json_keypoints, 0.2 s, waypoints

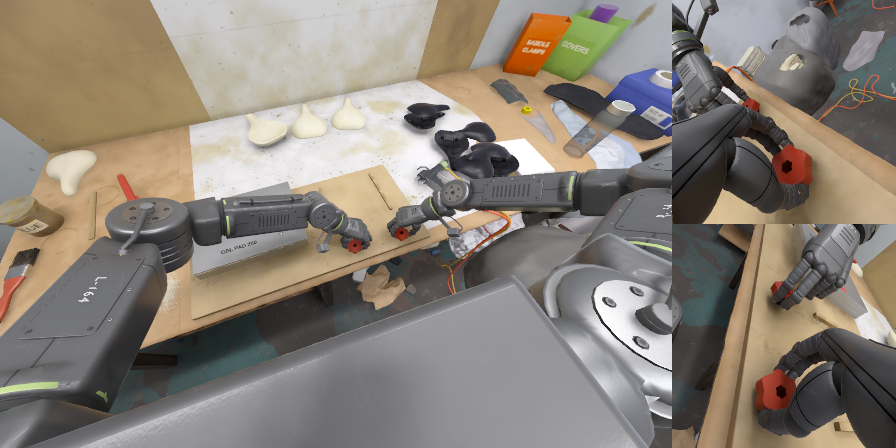R 380 -318 37, 0 0 -100, 39 92 0, 33, tips 13 14 104, 20 60 105, 5 61 105, -8 34 48, -18 34 44. L 382 -166 43, 0 0 -100, 24 97 0, 33, tips 13 -16 104, 20 -62 105, 5 -61 105, -9 -34 48, -18 -34 44. Camera 119 -24 635, 50 -16 -85, -31 -95 0
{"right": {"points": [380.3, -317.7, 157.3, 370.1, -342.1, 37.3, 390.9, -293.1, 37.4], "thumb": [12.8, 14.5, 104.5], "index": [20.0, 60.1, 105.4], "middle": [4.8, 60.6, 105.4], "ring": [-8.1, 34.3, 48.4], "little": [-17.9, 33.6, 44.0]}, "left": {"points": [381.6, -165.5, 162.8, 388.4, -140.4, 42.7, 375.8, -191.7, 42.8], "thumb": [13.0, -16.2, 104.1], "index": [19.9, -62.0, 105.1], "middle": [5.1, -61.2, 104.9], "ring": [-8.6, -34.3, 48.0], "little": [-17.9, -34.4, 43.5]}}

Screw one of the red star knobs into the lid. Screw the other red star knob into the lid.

{"right": {"points": [390.3, -283.4, 183.1, 383.2, -301.9, 63.1, 398.4, -265.3, 63.1], "thumb": [13.6, 29.2, 101.8], "index": [19.0, 53.8, 103.5], "middle": [4.8, 53.1, 102.6], "ring": [-8.1, 34.6, 47.9], "little": [-18.0, 34.8, 42.8]}, "left": {"points": [404.9, -128.1, 246.3, 406.7, -109.5, 126.3, 404.2, -147.5, 126.4], "thumb": [14.0, -33.5, 100.2], "index": [19.1, -55.1, 103.3], "middle": [5.0, -54.0, 102.6], "ring": [-8.6, -35.3, 47.0], "little": [-18.0, -35.4, 42.5]}}
